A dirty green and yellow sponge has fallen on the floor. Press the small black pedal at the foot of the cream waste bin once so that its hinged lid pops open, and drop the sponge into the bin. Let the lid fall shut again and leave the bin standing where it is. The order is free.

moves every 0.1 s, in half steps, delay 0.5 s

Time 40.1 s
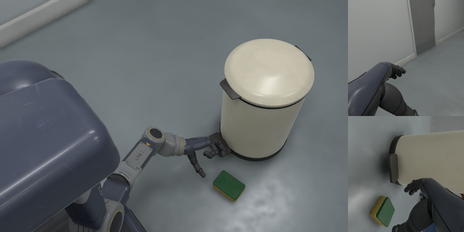C557 R513738361554570453566500575081t515499624i524594625m506595625r490540566l478539560e446666299 L352642326544581538517533407096t515512623i521394624m504394625r487393622l472396602e366667244

R511538488t500498500r500500501
R507526492
R505514496
hold
hold
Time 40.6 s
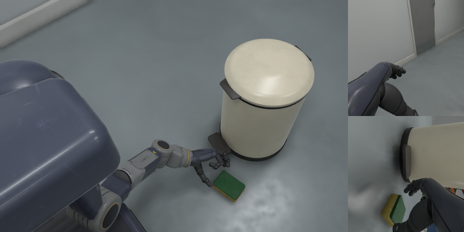C557 R518752357554569452566500575074t515503625i524592625m506593625r490541566l479539559e443667307 L352642326544581538517533407096t515512623i521394624m504394625r487393622l472396602e366667244

hold
hold
Rt500503500i500497500m500496500
Rt500511500i500489500m500488500
Ri500489500m501488500
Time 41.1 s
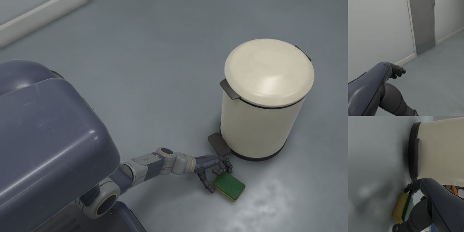C557 R520759355554570453566500575077t515501625i524593626m506593625r490540566l479539560e442667314 L352642326544581538517533407096t515512623i521394624m504394625r487393622l472396602e366667244

Rt500510500i500489500m501488500
Rt500510500i500489500m500489500
Ri500490500m500495500
Rt500504500i500495500m500494500
Ri500497499m500496499r500500499
Rt501513498i499492498m500490497r500500497l500501498
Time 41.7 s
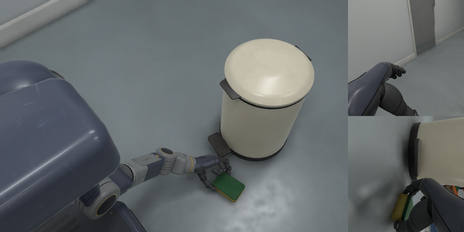C557 R520759355554570453566500575059t515509625i524583626m506582626r490540566l479539560e442667314 L352642326544581538517533407096t515512623i521394624m504394625r487393622l472396602e366667244

Rt502524496i499487498m499487496l500500497
R498496501t502527495i499486498m499486496r500500497
R494482505t501525494i499487497m499487496r500500497l501500497
R489464509t501519495i499489497m500488497r500500497
R486450514t500511498i499492499m500491499r500500497l501501498
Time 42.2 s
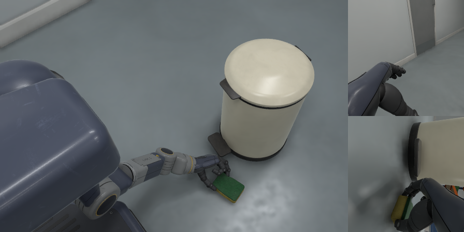C557 R520758355554570453566500575049t515511625i524575626m507576626r490540566l479539560e442667314 L352642326544581538517533407096t515512623i521394624m504394625r487393622l472396602e366667244

R484444515t500506500i500495500m500494500r500500497l500500498
R480440516t499504500i500496500m500495500l500500498
R480440516t500505499r499501497l500500498
R483446514t500505499r499501499l500501499
R486456511m500495499r499502500l500501500
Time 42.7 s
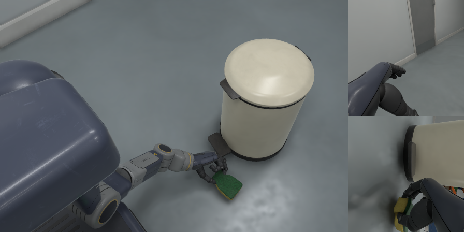C557 R518753356554569453566500575024t516526623i523565624m506566624r491540561l479539555e442667309 L352642326544581538517533407096t515512623i521394624m504394625r487393622l472396602e366667244

R492474506t500505500i500497500m500496499r500501502l500501502
Rr500500503l500500503
R500500500r500499503
Rt500507499r500499503l501499502
R498496501i499497499m500496499l501499502
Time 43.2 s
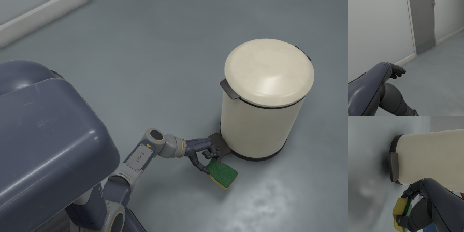C557 R513737360554570453566500575031t515519625i524566625m506566626r490541558l479540552e447666298 L352642326544581538517533407096t515512623i521394624m504394625r487393622l472396602e366667244

R492480512501494504500t500507499r500500502
R480462524502486509500l500500502
R474452531503478510500r500500501
R474448534503474513500r500500501
R474444534504472515500
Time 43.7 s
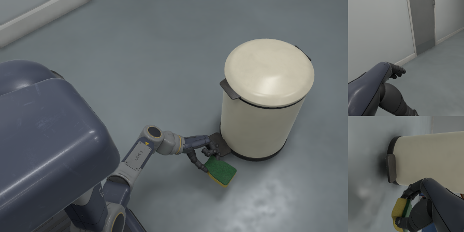C557 R512735361554570453566500575035t515516625i524566626m507566626r490541562l479540556e447666297 L352642326544581538517533407096t515512623i521394624m504394625r487393622l472396602e366667244

R475444533505472516500
R478446530504472517500
R481446528503470516500
R482448525504470515500
R483448524504470517500
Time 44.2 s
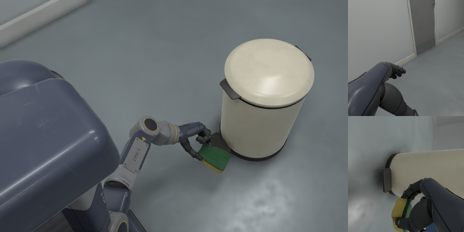C557 R506724369555576464551504586036t515515625i524566626m507567627r490541564l479540558e450665291 L352642326544581538517533407096t515512623i521394624m504394625r487393622l472396602e366667244

R486446524504470517500r500500501
R489444524504470517500
R490442523504470517500
R490440523504470515500
R495436519504472515500
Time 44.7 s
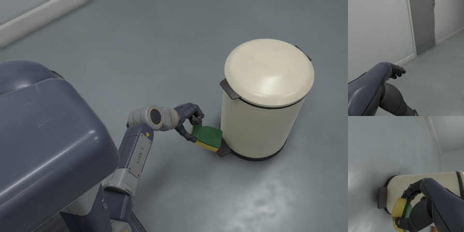C557 R500710378550585482524506597036t515515625i524566626m507567627r490541564l479540558e452663286 L352642326544581538517533407096t515512623i521394624m504394625r487393622l472396602e366667244

R499434518503472516500
R501440514503476513500
R505444509502480512500e438492650
R509450505502484509500e463482635
R511460504501488507500
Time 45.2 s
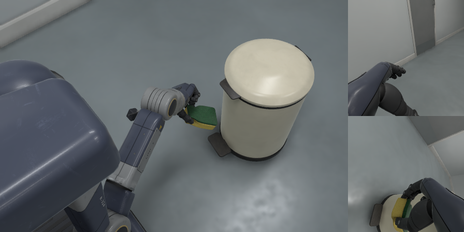C557 R497694385539592498494504600036t515515625i524566626m507567627r490541565l479540558e450665292 L352642326544581538517533407096t515512623i521394624m504394625r487393622l472396602e366667244

R508478501500494503500
hold
hold
R506496501
R513494503500500497500
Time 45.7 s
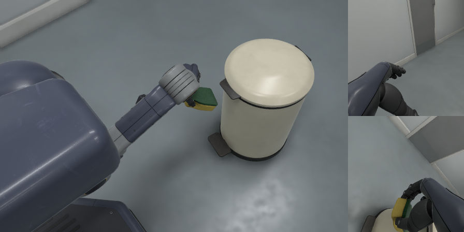C557 R497678389527596508474499597036t515515625i524566626m507567627r490541565l479540558e436665326 L352642326544581538517533407096t515512623i521394624m504394625r487393622l472396602e365667244

R518490503
R519486505
R519484505
R518482503
R517480505
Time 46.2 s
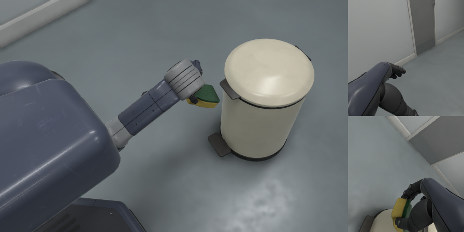C557 R499676389527596508473499596036t515515625i524566626m507567627r490541565l479540558e436664333 L353642326544581538517533407096t515512623i521394624m504394625r487393622l472396602e365667244

R513478503
R508474501
R504472499
R504476499
R503478500
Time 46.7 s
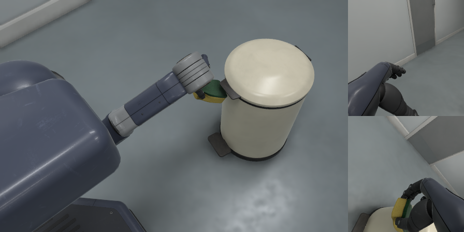C557 R504673391528596508473500596036t515515625i524566626m507567627r490541565l479540558e439661341 L353642326544581538517533407096t515512623i521394624m504394625r487393622l472396602e365667244

R503482500
R502488499
R502494499
hold
hold
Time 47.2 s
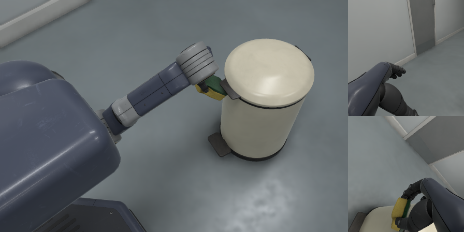C557 R506666391528596508473500596036t515515625i524566626m507567627r490541565l479540558e442658347 L353642326544581538517533407096t515512623i521394624m504394625r487393622l472396602e365667244

R495512497500502500500
R489526496502506499500
R486540496503516495500
R485548494504524489500e457534409
R492552491504526486500e471534382
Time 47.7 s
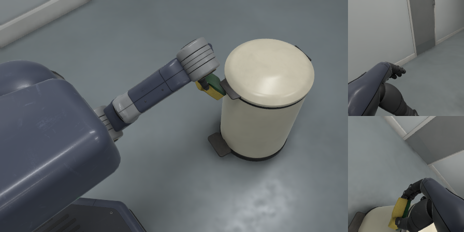C557 R507664391528596508473500596036t515515625i524566626m507567627r490541565l479540558e443657349 L353642326544581538517533407096t515512623i521394624m504394625r487393622l472396602e365667244

R503552487506528485500e507532353
R505540491507530484500
R504528499506530482500
R502518506505530483500
R501516504503530485500
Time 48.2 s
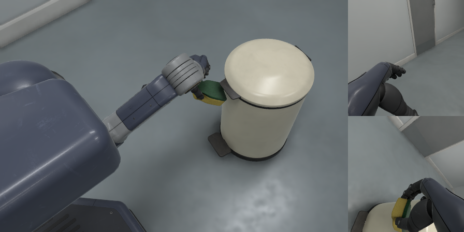C557 R504674390534594506486499599036t515515625i524566626m507567627r490541565l479540558e436663336 L352642326544581538517533407096t515512623i521394624m504394625r487393622l472396602e365667244

R503514503503530485500
R503512503502530486500
R505508503499530486500
R507504505499530486500
R508502507499530486500
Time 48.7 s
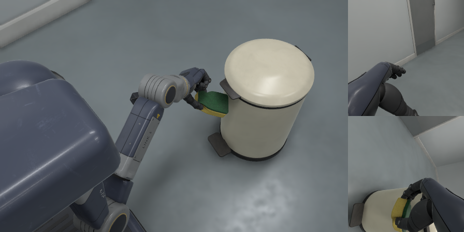C557 R505683389549587497515495599036t515515625i524566626m507567627r490541565l479540558e448667300 L353642326544581538517533407096t515512623i521394624m504394625r487393622l472396602e366667244

R509502505497532484500
R509500505496532483500
R511498504495530484500
R515498506493530485500
R518498506494530487500
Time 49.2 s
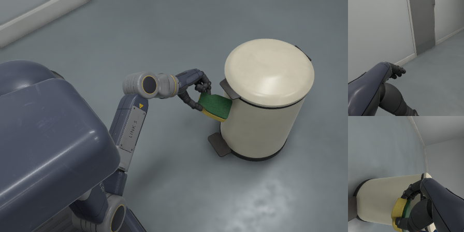C557 R507686390558580482541491591036t515515625i524566626m507567627r490541565l479540558e447667302 L352642326544581538517533407096t515512623i521394624m504394625r487393622l472396602e366667244

R522494505496524488500
R524490501497518493500
R519488498497510497500
R512486498
R504482499500500500500
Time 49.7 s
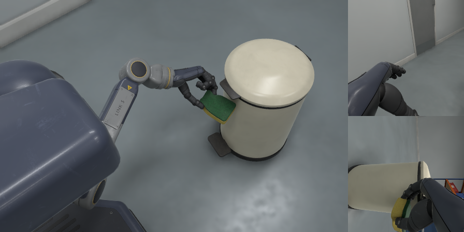C557 R511686391560570460565487575036t515515625i524566626m507567627r490541565l479540558e434666318 L352642326544581538517533407096t515512623i521394624m504394625r487393622l472396602e366667244

R500482500
R500482500
R500484497
hold
hold
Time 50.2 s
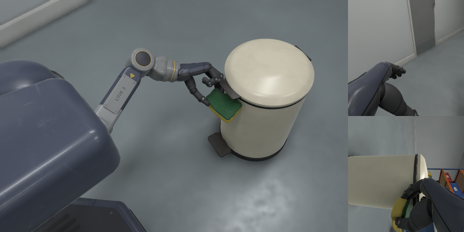C557 R515683391558566452573486567036t515515625i524566626m507567627r490541565l479540558e430663330 L353642326544581538517533407096t515512623i521394624m504394625r487393622l472396602e366667244

hold
hold
hold
R500496497
hold
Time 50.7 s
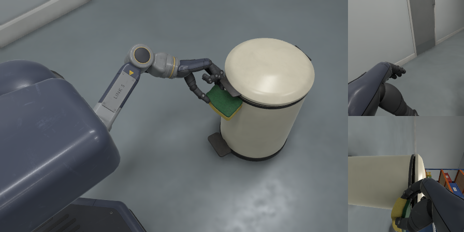C557 R515680391558566452573486567036t515515625i524566626m507567627r490541565l479540558e430663331 L353642326544581538517533407096t515512623i521394624m504394625r487393622l472396602e366667244

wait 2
R502488499500502500500
R502476499
R502468499498500504500e486490521
R502464499495498507500
R502464496492490509500
R505466493493482511500
R507474492495476509500
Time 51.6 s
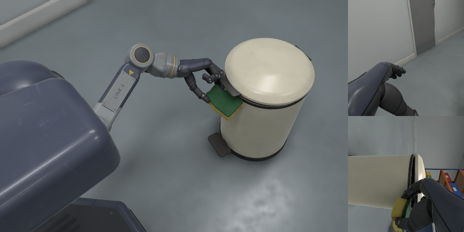C557 R515679390557566451573486567036t515515625i524566626m507567627r490541565l479540558e429663331 L353642326544581538517533407096t515512623i521394624m504394625r487393622l472396602e366667244

R507486489494470505500
R508492488495466504500
R508496488497464503500
R508498488498464501500
R508500488498466501500
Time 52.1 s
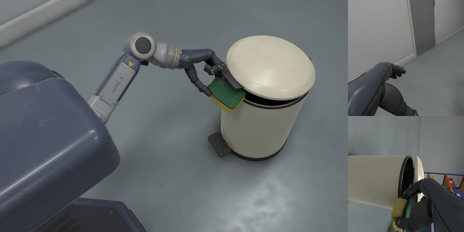C557 R516670390556567452568495573036t515515625i524566626m507567627r490541565l479540558e427661336 L353642326544581538517533407096t515512623i521394624m504394625r487393622l472396602e366667244

R508500491500466500500
R508500491503466500500
R508502491503466500500
R509502492503464500500
R509502492503464500500
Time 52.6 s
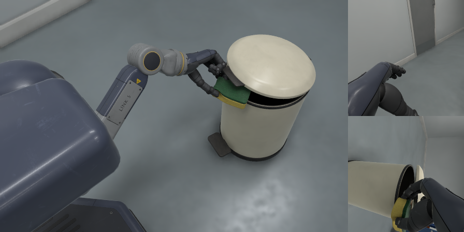C557 R518668388567567469541501591036t515515625i524566626m507567627r490541565l479540558e433665325 L353642326544581538517533407096t515512623i521394624m504394625r487393622l472396602e366667244

R509502492503466500500
R511500494501466502500
R512500496500466500500
R510502497500466500500
R510502497501464502500
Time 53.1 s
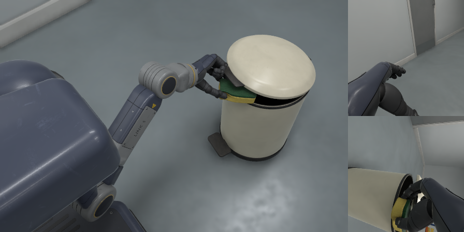C557 R521669387574567493509501600036t515515625i524566626m507567627r490541565l479540558e440667312 L353642326544581538517533407096t515512623i521394624m504394625r487393622l472396602e366667244

R512504498503464500500
R511504501502464499500
R507506502500470497500
R503508503500480497500
R501506502
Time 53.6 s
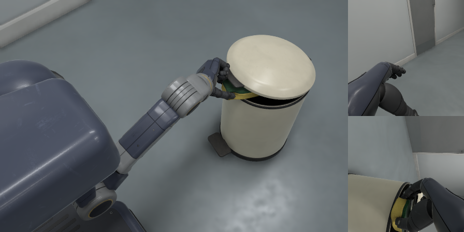C557 R523669386572567518476501597036t515515625i524566626m507567627r490541565l479540558e440667315 L352642326544581538517533407096t515512623i521394624m504394625r487393622l472396602e366667244

hold
hold
R500500500t500507499m499497498
Rt500502500i500504501m499503500l500500501
Rt500493500i500516501m500516500
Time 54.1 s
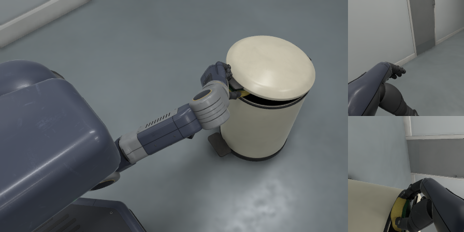C557 R525671388564566538449500586036t515515625i524566626m507567627r490541565l479540558e442665329 L353642326544581538517533407096t515512623i521394624m504394625r487393622l472396602e366667244

Rt500488499i500523499m500522499r500499501
Rt500489499i499520498m500520498
Rt500491499
Rt500497500i500504500m500504500
hold
R499498498m500499500
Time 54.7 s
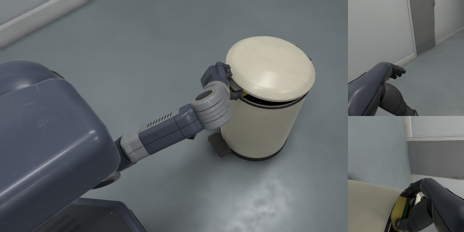C557 R525672388564566539448500585053t515510625i524577627m507578627r490541565l478540559e442665329 L353642326544581538517533407096t515512623i521394624m504394625r487393622l472396602e366667244

R492498493
R484498490
R476500486
R469502481
R464504475
R460504473
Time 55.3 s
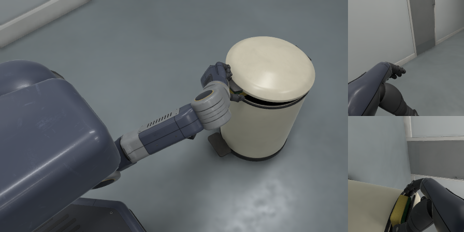C557 R525672388564566539448500585077t515501624i524593626m507592626r490540566l478540559e442665329 L353642326544581538517533407096t515512623i521394624m504394625r487393622l472396602e366667244

R463506476e523484363
R469508481e520480394
R482506491e509488447
R495502497e500496484
Re499500498
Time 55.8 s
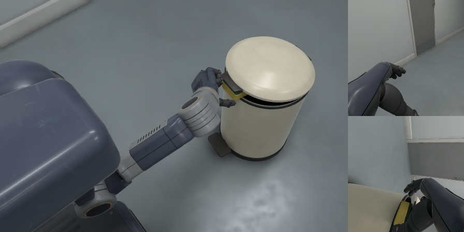C557 R518672383564566538448500586076t515501624i524593626m507592625r490540566l478540559e441667310 L352642326544581538517533407096t515512623i521394624m504394625r487393622l472396602e366667244

hold
hold
hold
R500500500
hold
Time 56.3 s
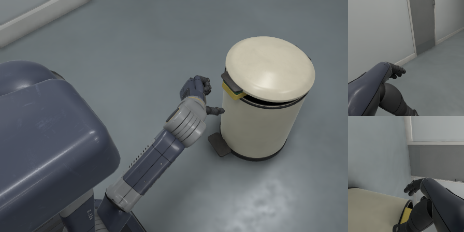C557 R511674380564566539448500586076t515501624i524593626m507592625r490540566l478540559e444664288 L352642326544581538517533407096t515512623i521394624m504394625r487393622l472396602e366667244

hold
Rt501501500
R500498500t517510502i500508498m500504500r500500501
Rt544532495i501525492m500515500r500501517l501499507
Rt555558479i502535485m499539493r496527548l497507530
Rt538575460i502537478m498547485r493579546l487542544
Rt498575453i502525481m498538482r492597515l479576523
Rt484547469i501514487m499519487r496576483l484573496
Rt484519489i500503497m499508493r500524488l494536487
Rt492502502i500496504m500495504r501504497l499511491
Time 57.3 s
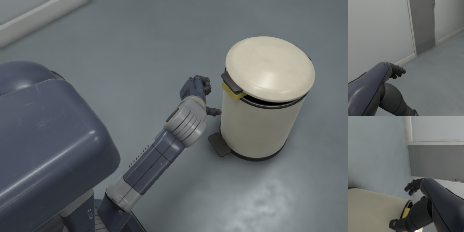C557 R511674380564566539448500586074t534511626i524603623m507598626r490539570l479539561e444664288 L352642326544581538517533407096t515512623i521394624m504394625r487393622l472396602e366667244

Rt494494510i502490510m500453520r502477514l500495503
Rt489487515i502478516m501405501r505425508l507458513
R500500500t481481515i502476516m501404454r507403470l517424492
Rt478484510m500443438r505429444l517431461
Rt485490505i500490505l516466454
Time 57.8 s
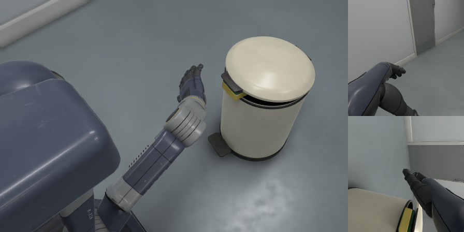C557 R511674380564566539448500585028t561601575i527641599m505649607r482639603l459616592e444664288 L352642326544581538517533407096t515512623i521394624m504394625r487393622l472396602e366667244

Rt493496501i500495502l505495471
Rt499497500l500500490
R500502497m500500499r500501495l500501496
R502522490501504504500
R506546482501510507500r500502497
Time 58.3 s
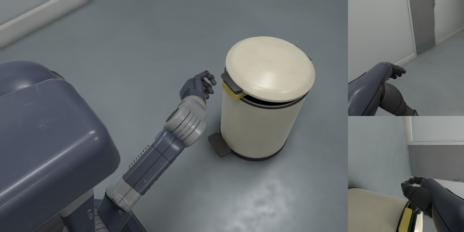C557 R511674380564566539448500586000t539584594i529615619m505540578r490538584l473542584e444664288 L352642326544581538517533407096t515512623i521394624m504394625r487393622l472396602e366667244

R508562475500518510500r500501498
R509572472500524513500r500500499
R510578474498526517500
R510580477499528518500
R511578481499528518500
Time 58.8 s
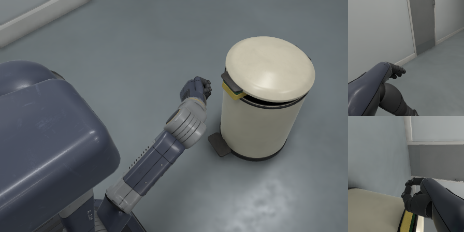C557 R511676379564567538449499586000t533578595i529610621m505540564r490537560l478537555e444663286 L352642326544581538517533407096t515512623i521394624m504394625r487393622l472396602e366667244

R510578484499528518500
R513580487499530518500
R514584489498530517500
R513588494498526517500
R513588497498522514500
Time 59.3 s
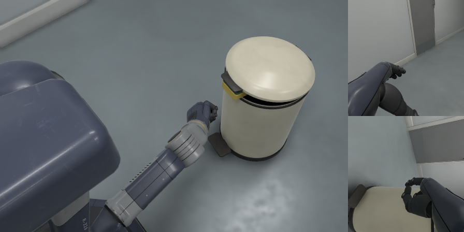C557 R514697372561576524470494595000t533578595i529610621m505540564r490537559l478537554e442660279 L352642326544581538517533407096t515512623i521394624m504394625r487393622l472396602e366667244

R512580498500516510500
R510570500499508506500
R508558504e501510540
R505544503
R504522502
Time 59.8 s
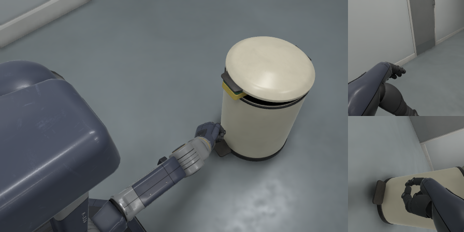C557 R517721368551586507499492600000t533578595i529610621m505540564r490537559l478537554e440663286 L352642326544581538517533407096t515512623i521394624m504394625r487393622l472396602e366667244

R503506500
hold
hold
R507520502
R511544504
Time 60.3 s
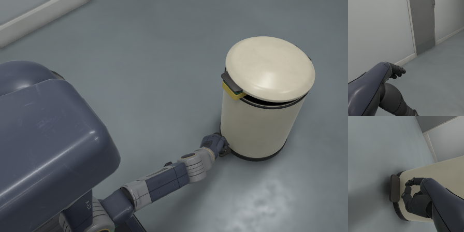C557 R520740368547588503507493600000t533578595i529610621m505540564r490537559l478537554e441666297 L352642326544581538517533407096t515512623i521394624m504394625r487393622l472396602e365667244

R507548505
R504542502
R501534502
R500530500
R499534496
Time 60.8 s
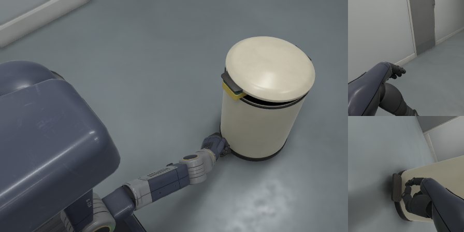C557 R521742368547588503507493600000t533578595i529610621m505540564r490537559l478537554e441667300 L352642326544581538517533407096t515512623i521394624m504394625r487393622l472396602e365667244

R497540497
R497544497i505495502
R497544497i507493503
R496536498i508492504
Ri509490504
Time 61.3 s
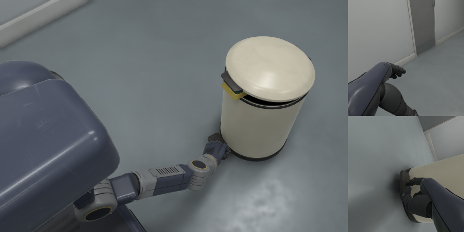C557 R522752369547588505507491599000t533578595i526614620m505540564r490537559l478537554e441667313 L352642326544581538517534407096t515512623i521394624m504394625r487393622l472396602e366667244

Ri509485506
Ri509487505
Ri509486505
Ri507486505
Ri507485505
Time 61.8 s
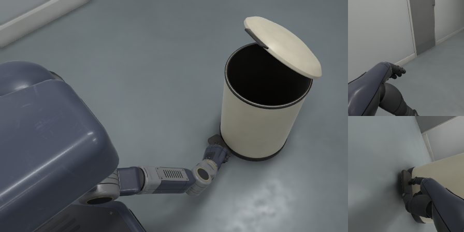C557 R522758369547588508506487599000t533578595i523619617m505540564r490537559l478537554e444667321 L352642326544581538517533407096t515512623i521394624m504394625r487393622l472396602e366667244

Ri506484505
Ri506483505
R495504491
R493486488i505482505
R493464488492500499500i503484505
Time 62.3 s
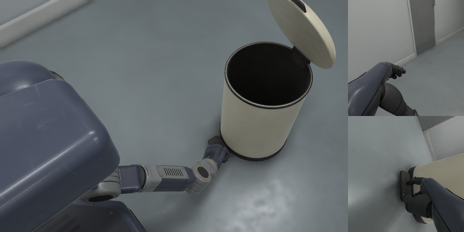C557 R522759370547588506507489599000t533578595i528615619m505540564r490537559l478537554e444667322 L352642326544581538518533407096t515512623i521394624m504394625r487393622l472396602e366667244

R495438494495500497500i502490502
R489422496497500493500i500495501
R476416496500500487500i499499500
R462418497502500483500i496510498
R452430495502500483500i497512498
